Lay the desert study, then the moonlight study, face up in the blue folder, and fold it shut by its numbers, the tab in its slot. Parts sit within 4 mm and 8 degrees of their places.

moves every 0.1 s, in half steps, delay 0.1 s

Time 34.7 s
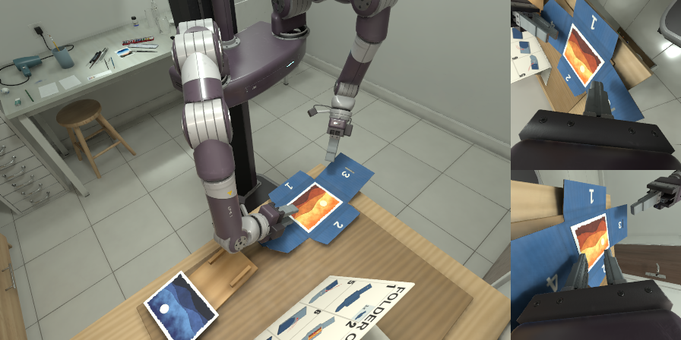C547 R512677370567549556537413532026e470586362 L546672415475574438528567569000e565561445

R445444477500522502500
R429470474500532502500
R421490472500536502500
R421498472498536504500e422488514
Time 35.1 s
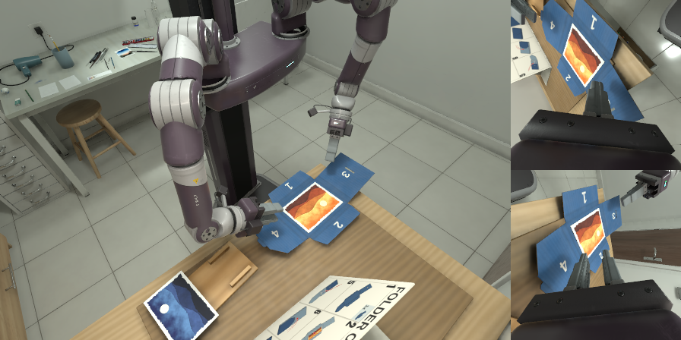C547 R500668365575550543543413525026e458574362 L546672415475574438528567569000e565561445

R421500474498536504500e424490518
R421500474498536504500e424494518
R421502474500538504500e426496522
R419502472500538504500
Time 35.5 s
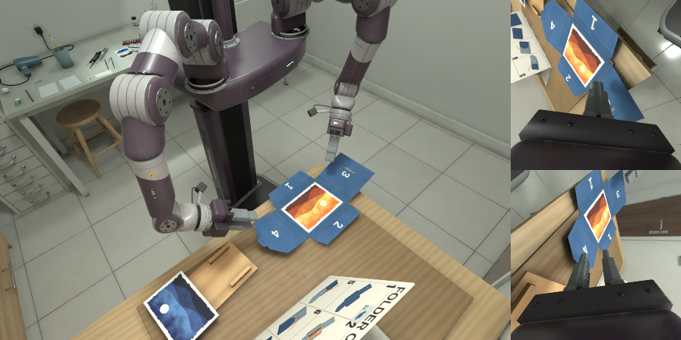C547 R484668359583552521550415513026e442572365 L546672415475574438528567569000e566561445

R419502472498538504500
R419500474500536504500
R419500472500536504500
R417500472500536504500
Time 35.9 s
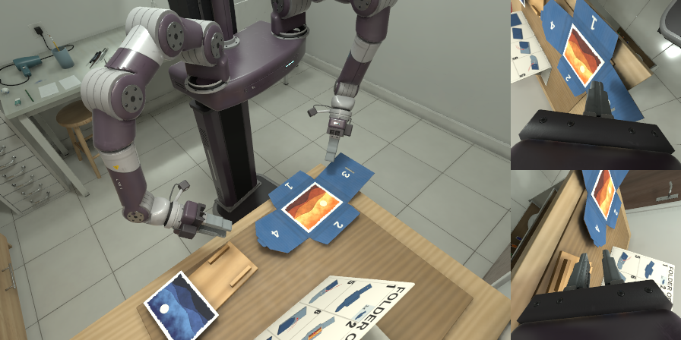C547 R467669352584554498554416498026e427571371 L546672415475574438528567569000e566561445

R417502474500538504500
R417500474500538504500
R417500472500538504500
R417500472500538504500
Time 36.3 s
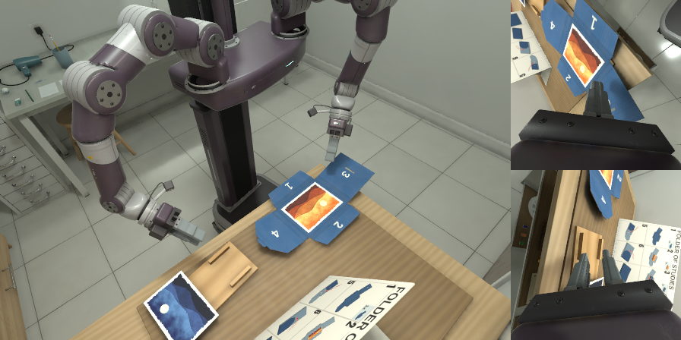C547 R449669346579556476554417483026e416571377 L546672415475574438528567569000e566561445

R415502474502538504500
R415500474502536504500
R415500474500536504500
R415500476500538504500
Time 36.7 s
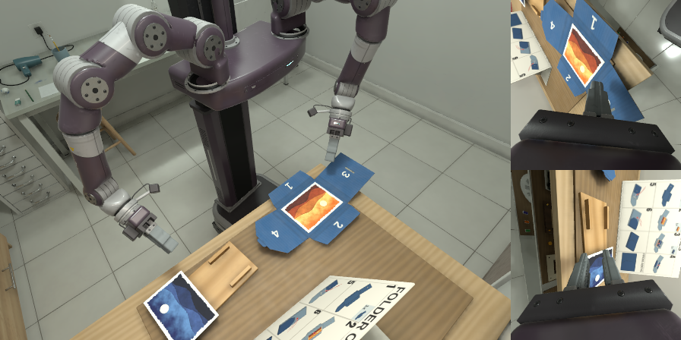C547 R432670340569558457549419468026e408571383 L546672415475574438528567569000e566561445

R426500480502534504500
R440498483500526504500
R464498489500516502500
hold
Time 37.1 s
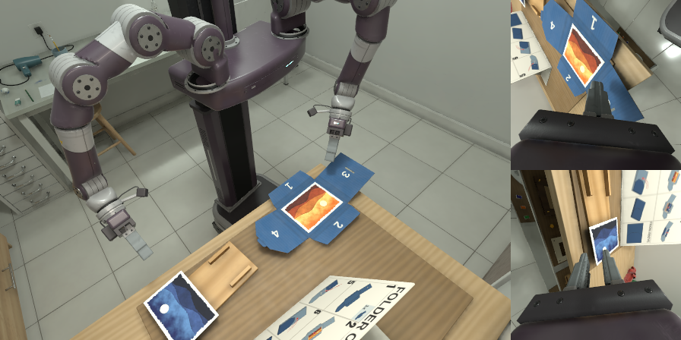C547 R417670336557560444543420458026e403571387 L546672415475574438528567569000e566561445

hold
hold
hold
R512512490496500498500
R521528475494500496500
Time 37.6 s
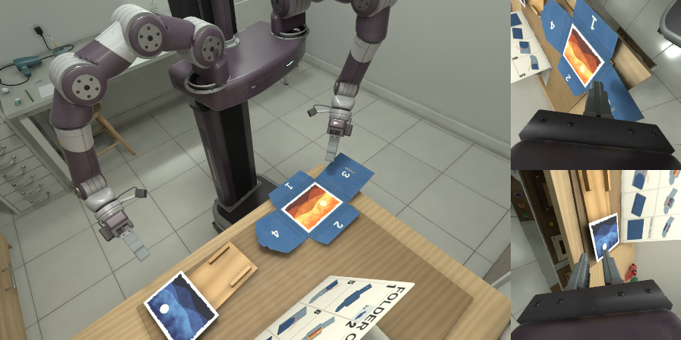C547 R417670335556560443542420457026e403571387 L546672415475574438528567569000e566561445

R527538465494500494500
R529540461494500494500
R529538463492500494500
R529534465492500494500
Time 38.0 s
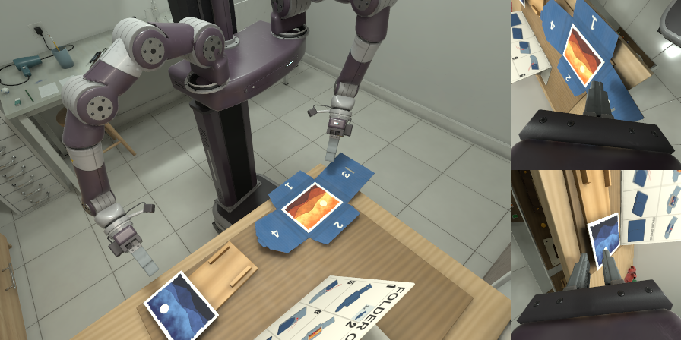C547 R422679327559555441539417461026e406582383 L546672415475574438528567569000e566561445

R527526469
R525516473498500498500
R525510477
R524506479498500498500
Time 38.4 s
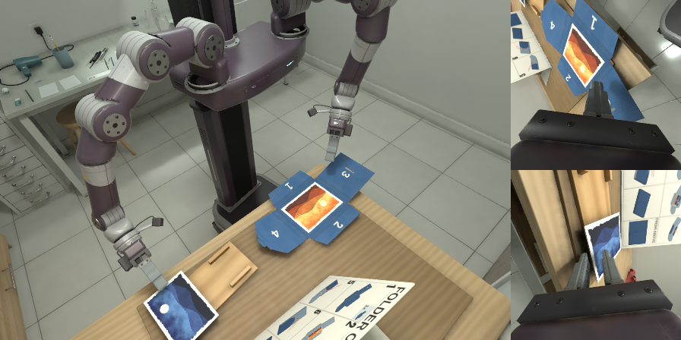C547 R428684321560552439537415463026e410591380 L546672415475574438528567569000e566561445

R516492488492500494500
R506474494486500488500
R502466500482500484500
R502468502482500480500
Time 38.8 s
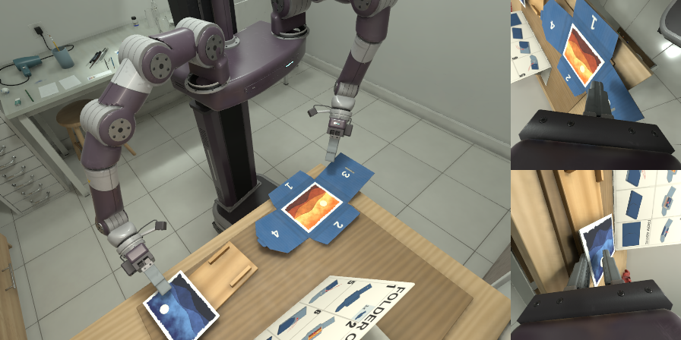C547 R430682318563544436532410469026e412593378 L546672415475574438528567569000e566561445

R502474502482500480500
R500478502484500484500
R500486502490500490500
hold
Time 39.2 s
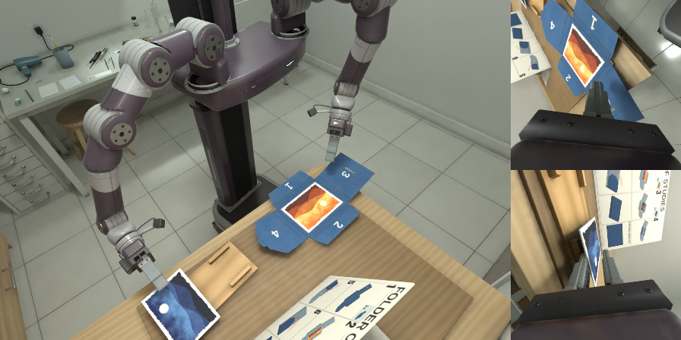C547 R431677318568529432521404480026e410598381 L546672415475574438528567569000e566561445

hold
R500498504500500500474
hold
hold
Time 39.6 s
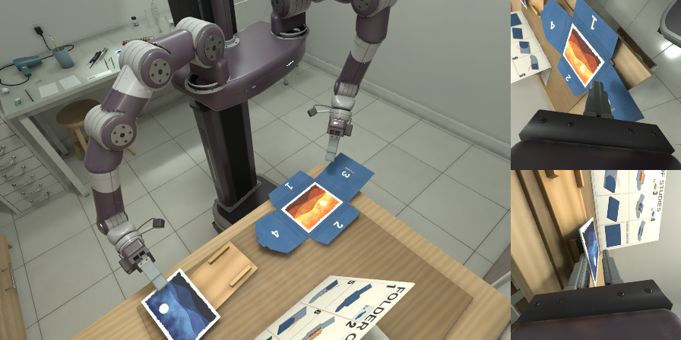C547 R431677318568528432520404481012e410599381 L546672415475574438528567569000e566561445

hold
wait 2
R500468502
R504442504
R526430515500490502500
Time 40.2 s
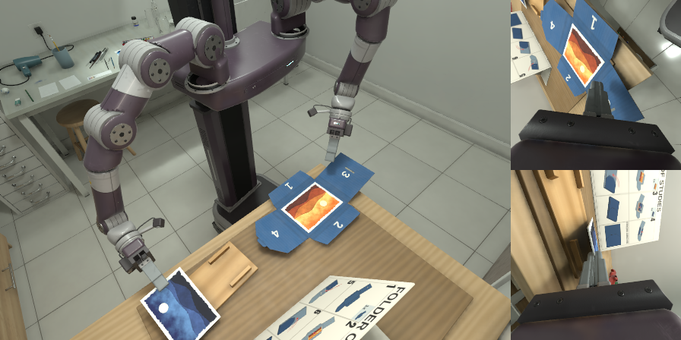C547 R431675318568528432520404480001e410596381 L546672415475574438528567569000e566561445

R551436533500478504500
R571456544502466504500
R581480552502462504500
R585492554502460504500
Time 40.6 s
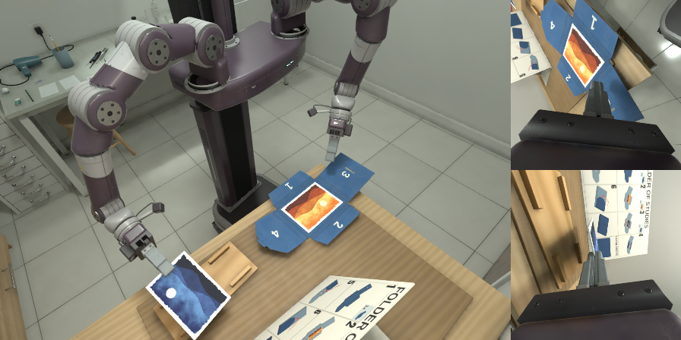C547 R440663323575530441525405482001e411582378 L546672415475574438528567569000e566561445

R587494556502458504500
R587494556502458506500
R585496558502458506500
R583494558502460506500
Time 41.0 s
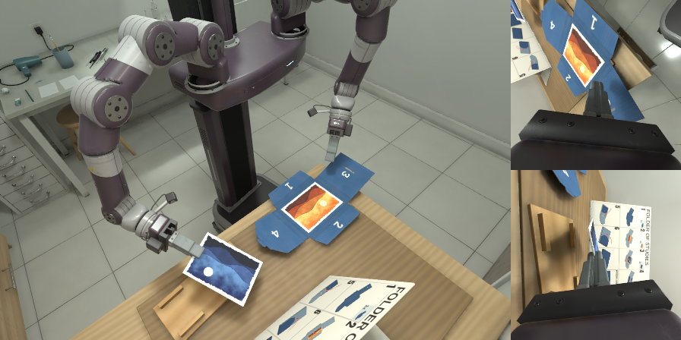C547 R457662334587534465532406489001e418577374 L546672415475574438528567569000e566561445

R583496558502460506500
R583494558502458504500
R583494558500458504500
R581496558500460506500
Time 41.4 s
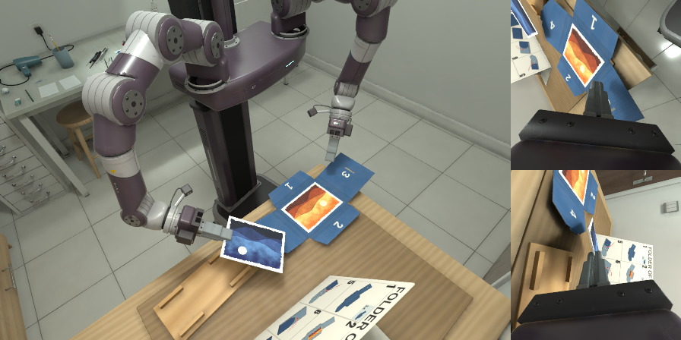C547 R475661345592538491538408497001e428573369 L546672415475574438528567569000e566561445

R579496558500460506500
R579494556498460506500
R579494556498460506500
R579494556498460504500
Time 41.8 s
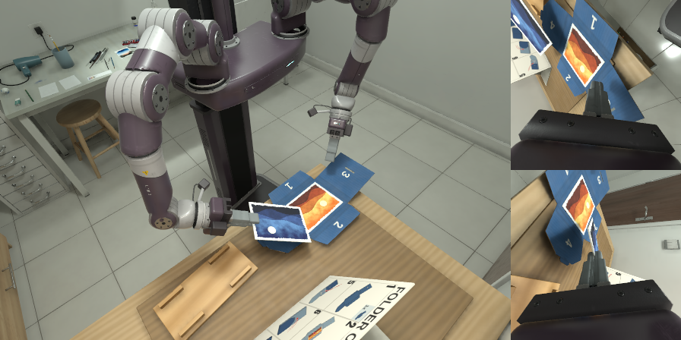C547 R491661356589542517541409509001e443570366 L546672415475574438528567569000e565561445

R577496558500460504500
R575496556498460506500
R575496554498460506500
R571504550498462504500
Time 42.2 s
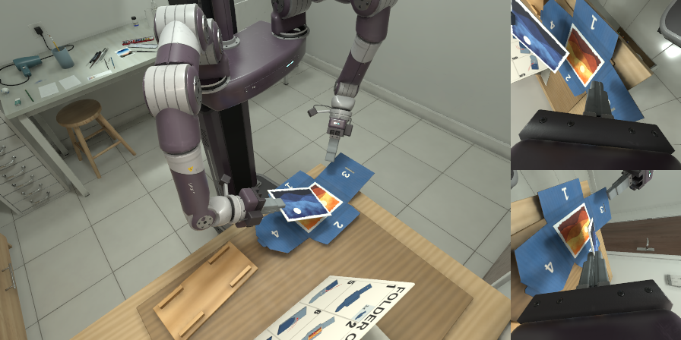C547 R507660368579546541541411522001e460568364 L546672415475574438528567569000e565561445

R561518545498468504500
R537536529498480502500e544538509 Le500500498
R514544512
R500530504
